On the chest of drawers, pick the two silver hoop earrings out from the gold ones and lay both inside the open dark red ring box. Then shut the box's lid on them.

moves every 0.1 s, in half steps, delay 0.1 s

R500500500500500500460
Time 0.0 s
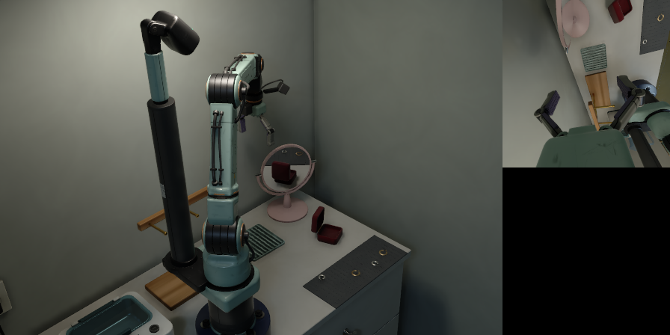C532 R494701602500600500568500427092e481636537

R506508492500492500460
R516524477500480500460
R531544456500468500500
R546566435500460500460
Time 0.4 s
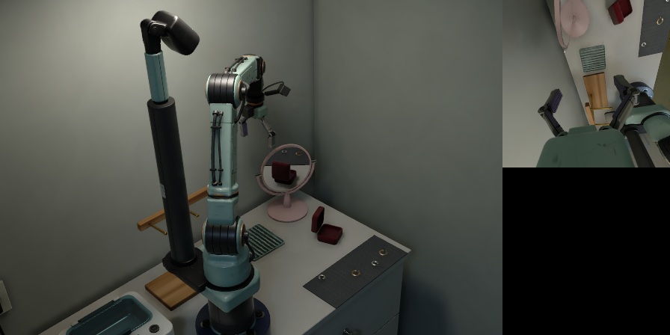C532 R496704599500600500574500433069e481635535

R555580419500454500462
R560588413500452500500
R562590409500450500500
R562592409500452500500
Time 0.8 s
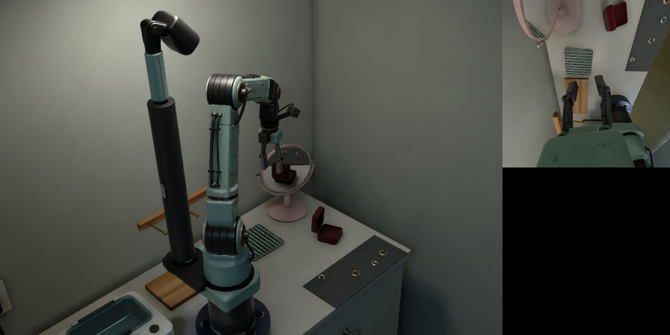C532 R505717586500600500589500454031e482634531

R563592408500452500500
R563592408498452499500
R563590408498450499500
R563590408498450499500
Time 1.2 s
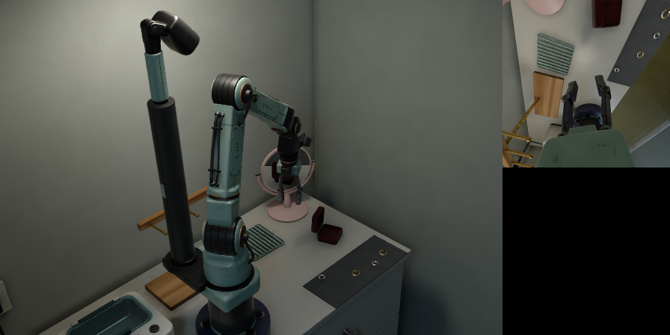C532 R516732571500600500598500479031e486635532

R562592409500450500500
R563594412500450500500
R557598420500450500500
R548604429500450500500
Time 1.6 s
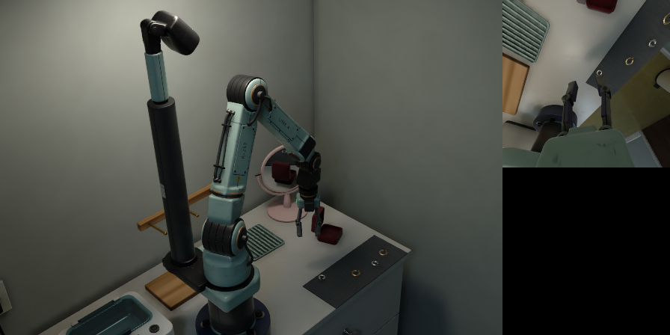C532 R525745559499600500600501503031e492638537

R536596447501456498500
R520580468501464498500
R509552487501474498500
R502528497
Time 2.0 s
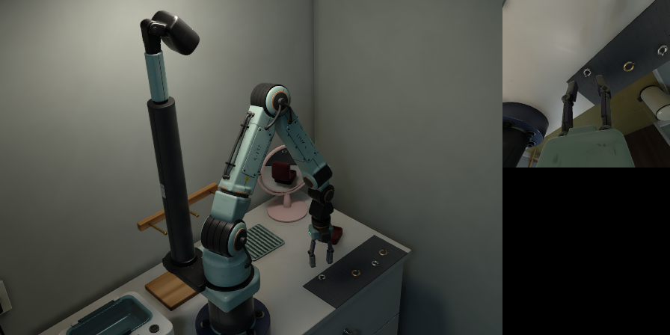C532 R530761550500600500596500528031e505648547

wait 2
R500500500
hold
R500504500
R500518500
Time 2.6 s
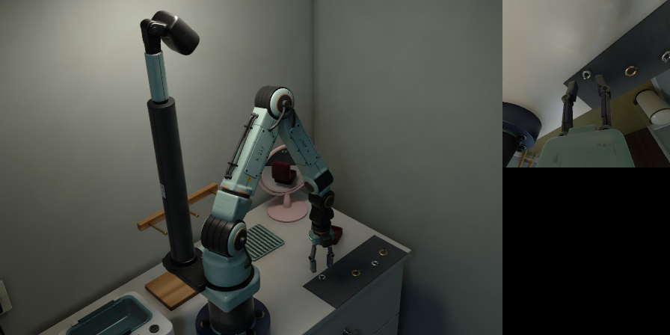C532 R530763550500600501595500531031e506650548

R503532500
R501538498
R502534501
R500524500
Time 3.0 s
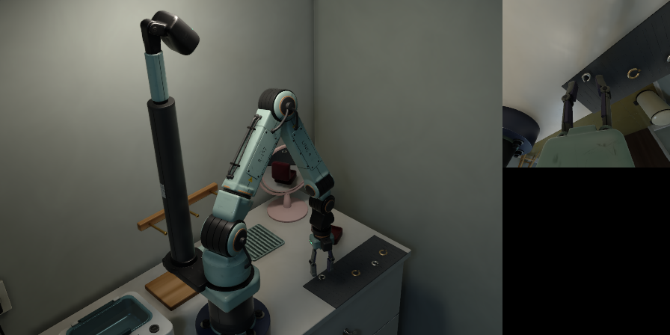C532 R530767550500600500595500531031e509654551

R500516500
hold
R500504500
R500502500
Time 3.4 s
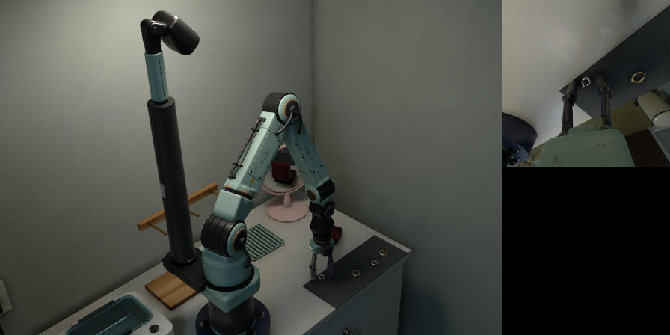C532 R530770550500600500595500531031e510655552

hold
hold
R500500500500500500482
hold
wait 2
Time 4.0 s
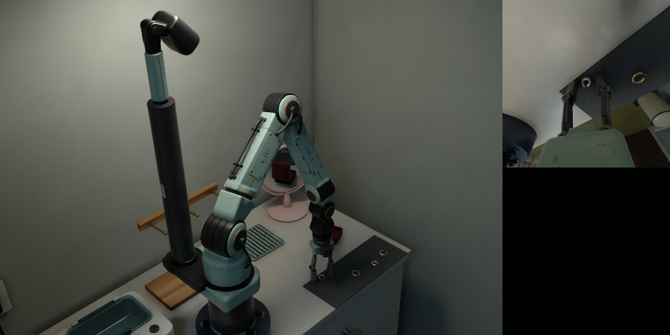C532 R531770550500600501595500531028e510656552

hold
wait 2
R500500500500500500495
hold
hold
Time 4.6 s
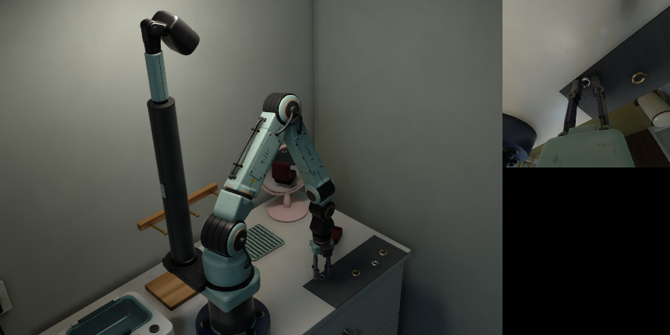C532 R531770550500600501595500531017e510656552

hold
hold
R500482500500488500500e485488497
R500462503500478503500
R502438518500466503500
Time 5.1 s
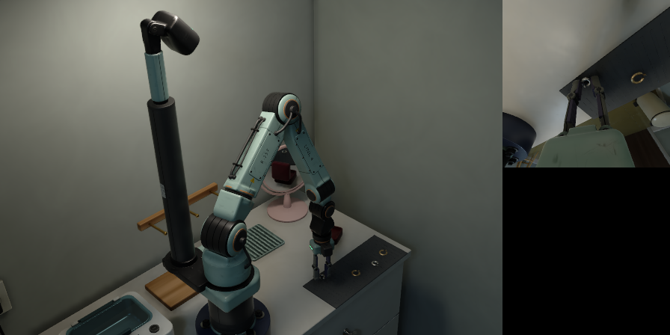C532 R531768550500600501594500535017e508654552

R507430539502460504500
R513444568503456502500
R517466593503454502500
R518486609503454502500
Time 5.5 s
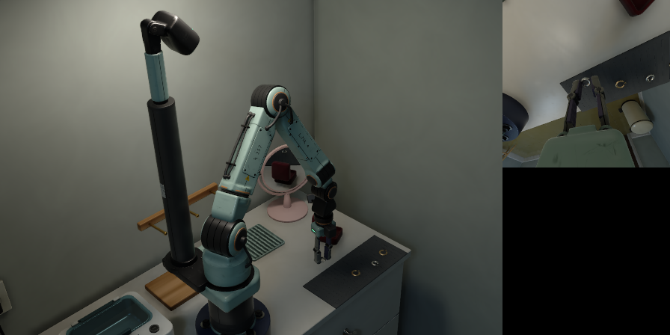C532 R532759557498600501585501553017e504649548

R521496616503454502500
R521498618503454502500
R520500617503456502500
R519506612505456503500
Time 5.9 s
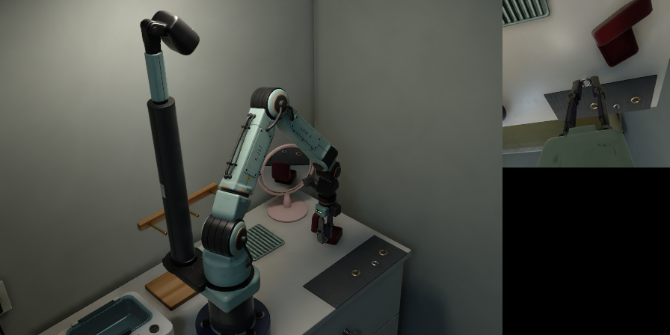C532 R535758575496600502569501573017e503652553

R516514598503456502500
R511522571503462502500
R506526543504470501500
R502520518503482500500
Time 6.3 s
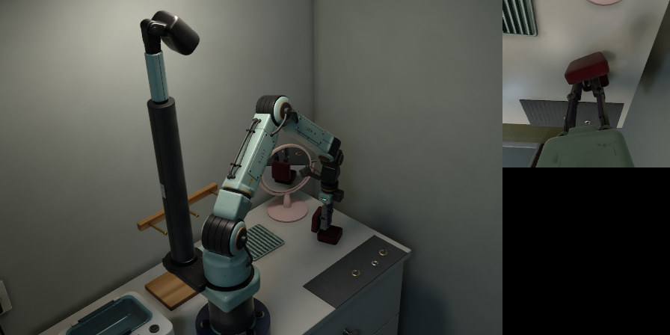C532 R537761591494600503548501588017e506661560

R500512507502490501500
hold
hold
hold
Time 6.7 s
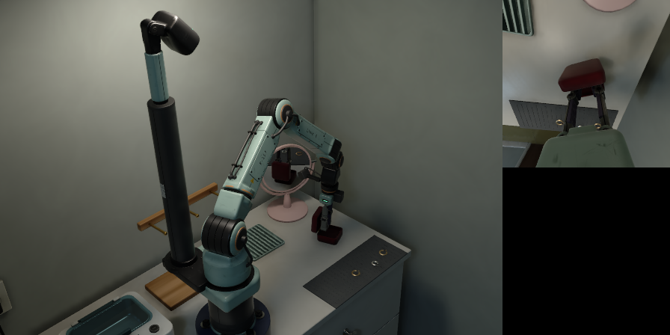C532 R537762592493600503544500590017e506663561

R503508500
R503516500
R503524500
R500526500
R500522500
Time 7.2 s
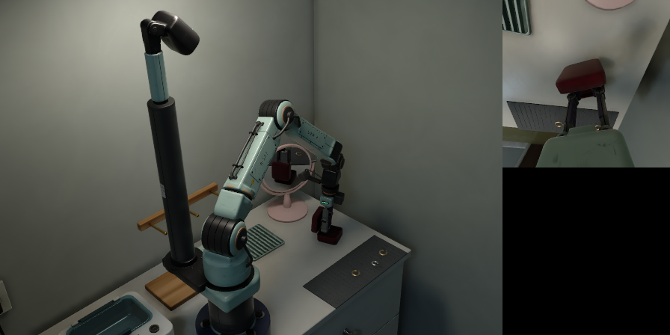C532 R538765592493600503544500590017e507665562

R499518502
hold
hold
hold
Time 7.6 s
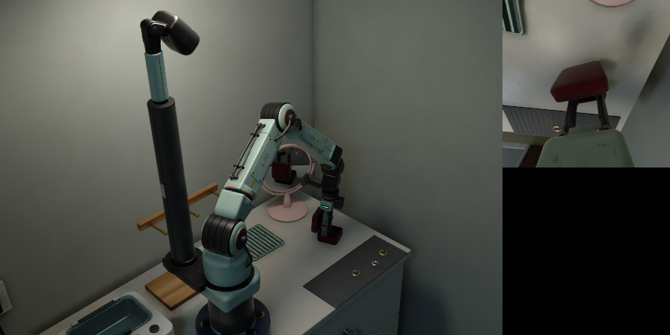C532 R538767592493600503544500590017e508666563

hold
R498500499500500500510
R498500499500500500504
hold
hold
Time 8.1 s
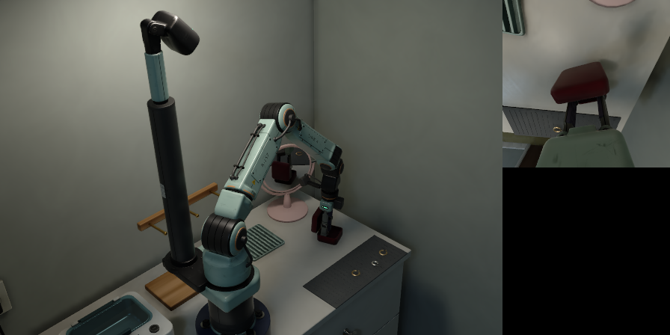C532 R537768592493600503544500590023e508666563

hold
hold
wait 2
R503480500
R506462495
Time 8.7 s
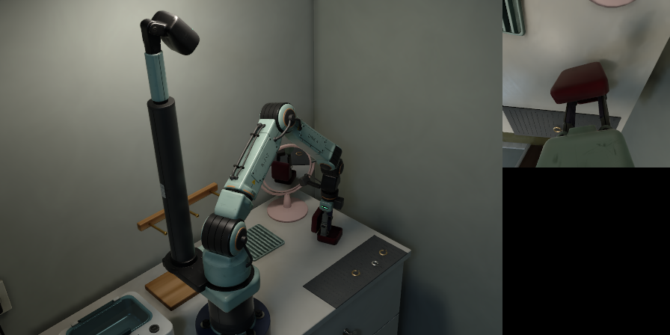C532 R537768592493600503544500590021e507666563

R522448476500500497500
R541448456
R563462429498500496500
R578480411498500496500
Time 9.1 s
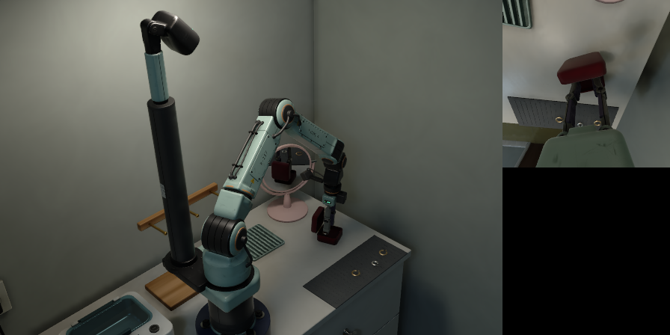C532 R541760588495600503544500590021e508661558

R586494400496500495500
R590498397496500495500
R586504400496500495500
R581510408497500493500
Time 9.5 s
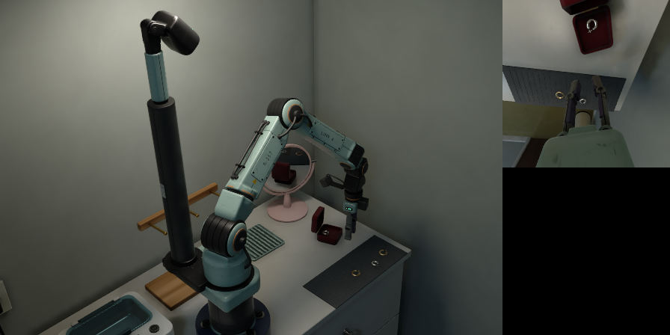C532 R555758572497600501544500590021e514661553

R560520430
R539526456
R520522480
R507514493
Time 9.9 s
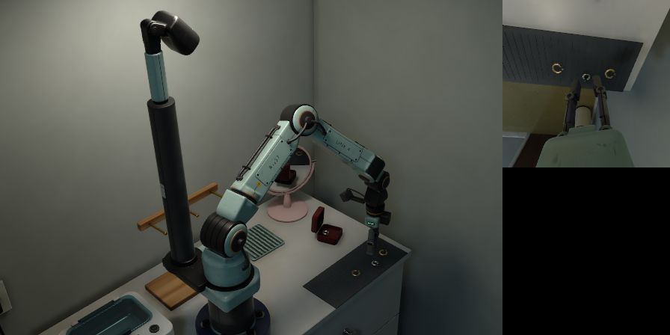C532 R564761562499600500545500590021e519663551

hold
hold
hold
R501516498498500499510
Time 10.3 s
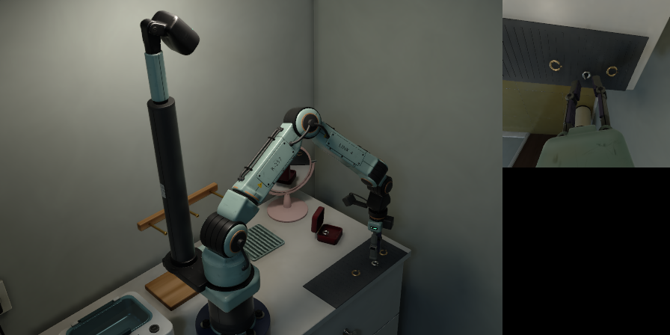C532 R565763561500600500544500590021e520664551

R504532498
R504540498
R503536500
R500526500
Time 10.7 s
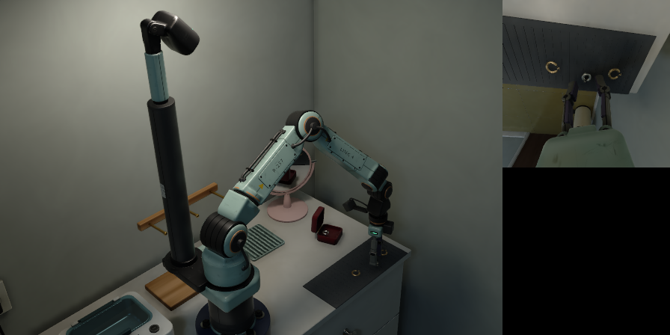C532 R566767561500600500544500590031e521667552

R500518500
hold
hold
hold
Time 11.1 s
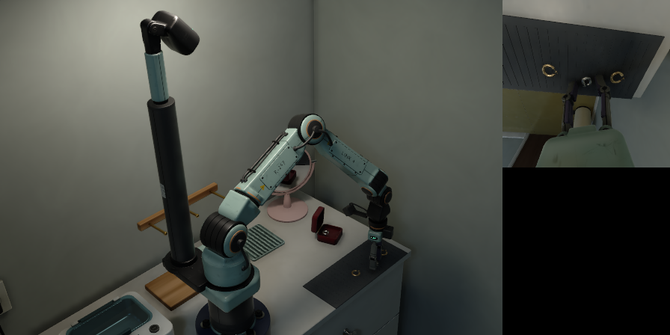C532 R566770561500600500544500590031e522669553

hold
R500500500500500500482
hold
hold
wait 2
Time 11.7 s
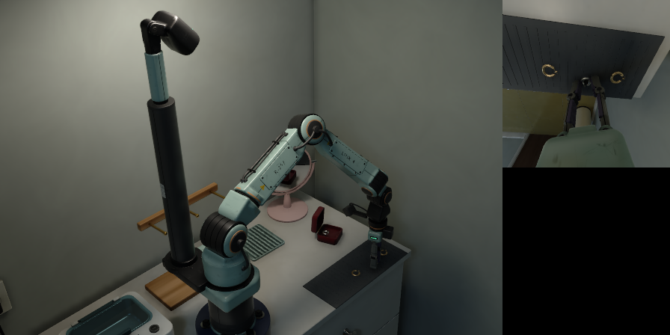C532 R566770561500600500544500590017e522669553

hold
R500500500500500500494
hold
hold
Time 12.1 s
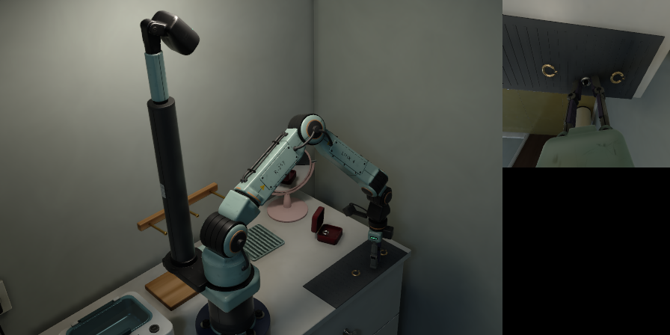C532 R566770561500600500544500590017e522669553

R500480500
R498458503
R486436520
R469430540
R448446563
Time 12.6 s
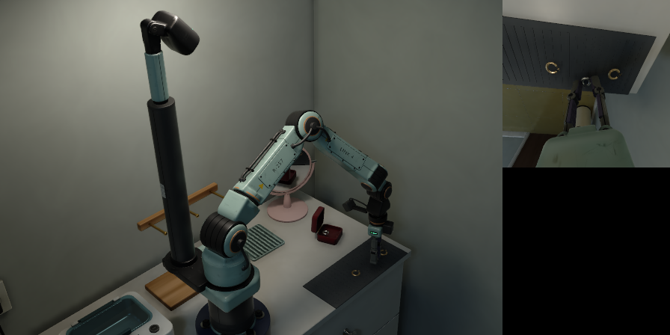C532 R565763562500600500544500590017e519664552

R434470583
R424490593
R421498596
R423504595
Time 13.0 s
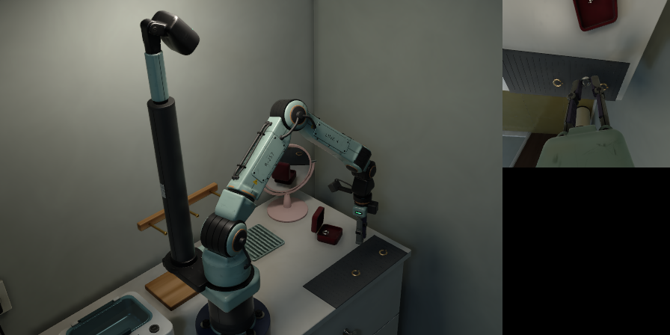C532 R556758573500600500544500590017e512660555

R430510588
R449520564502500501500
R469528540
R484524518
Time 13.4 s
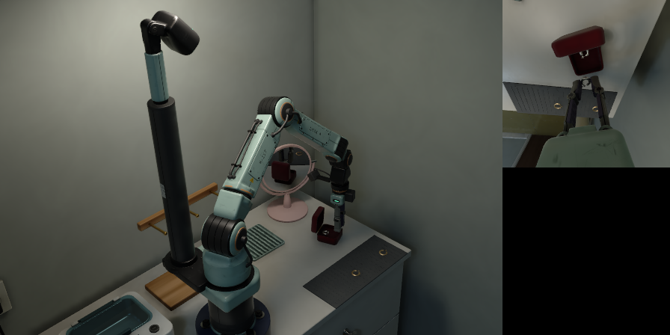C532 R544759587500600500544500590017e506661560

hold
hold
hold
hold
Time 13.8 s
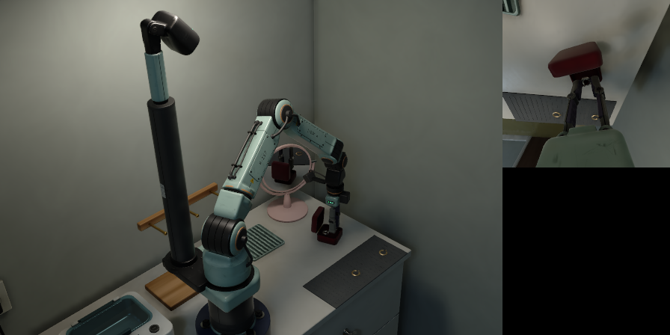C532 R542762589500600500544500590017e506663561

R500508500
R500514500
R500522500
R500524500
R500524500
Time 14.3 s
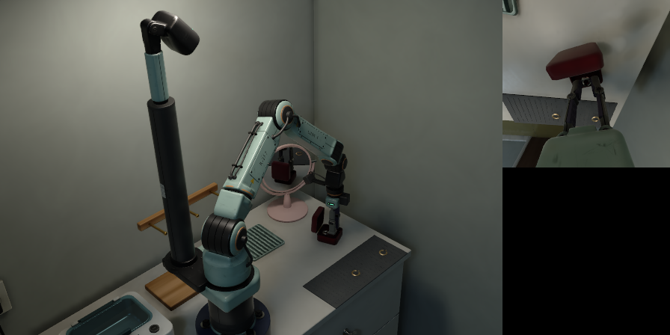C532 R542765589500600500544500590017e507665562

R500518500
hold
hold
R500502500
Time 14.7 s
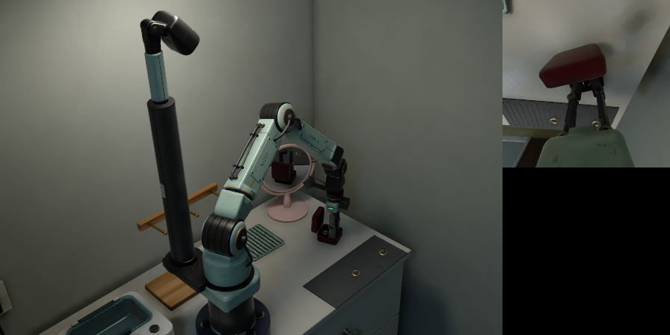C532 R542767589500600500544500590017e507666563

hold
hold
R500500500500500500510
R500500500500500500504
hold
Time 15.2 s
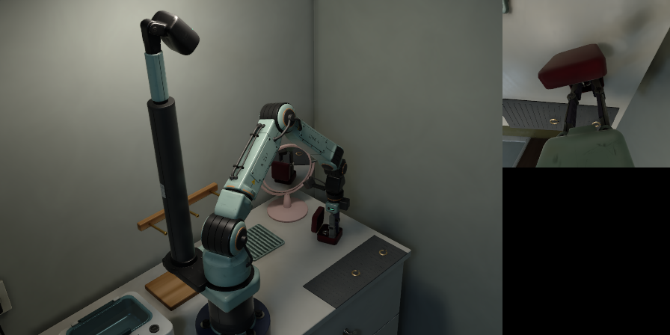C532 R542768589500600500544500590022e507667563

hold
hold
hold
hold
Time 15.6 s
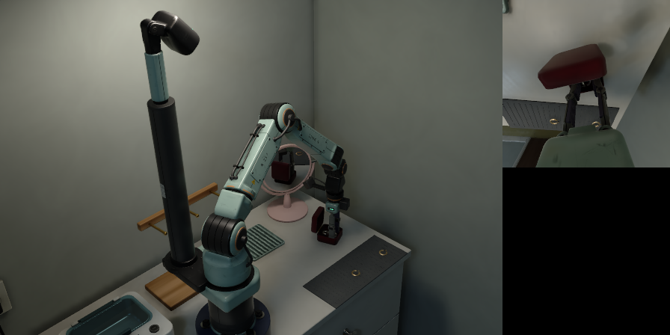C532 R542768589500600500544500590021e507667563

hold
R500474500
R500448500500502500500
R496414502503514507500
R489396505504528515500
R466402517507538522500
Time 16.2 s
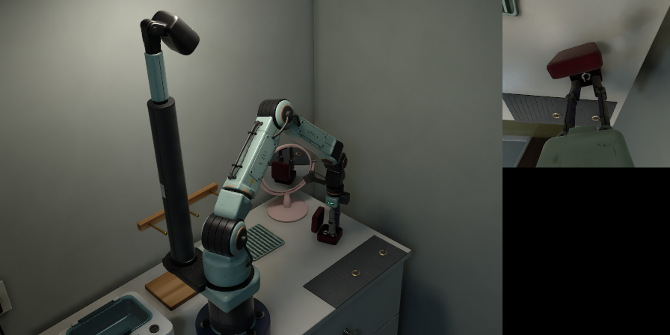C532 R542761589499600500546500589021e506662560

R443422528507540522500
R440464529505536521500
R456500520504528515500
R477520511502518511500
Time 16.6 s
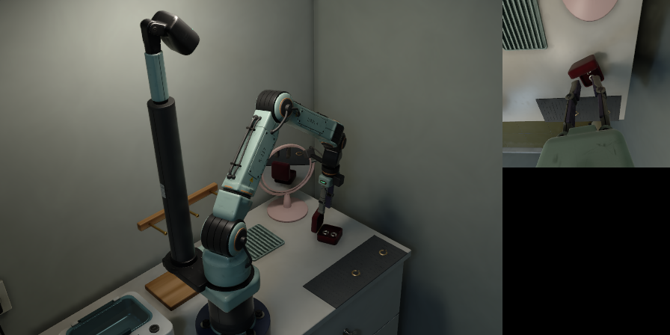C532 R535748593489599505563503578021e506654554

R489524505
hold
hold
hold
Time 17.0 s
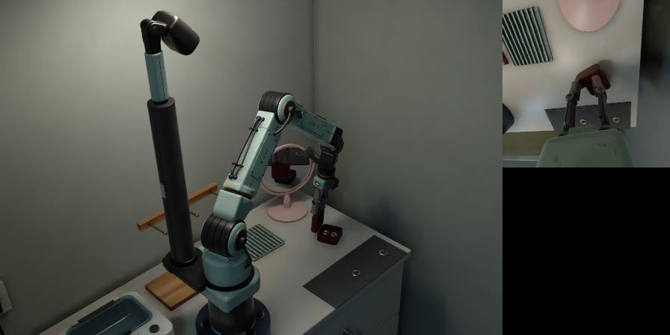C532 R533751594484599507569506572021e507656554

R509504494
R519504491500500497500
R530504485493500485500
R534504483487500474500
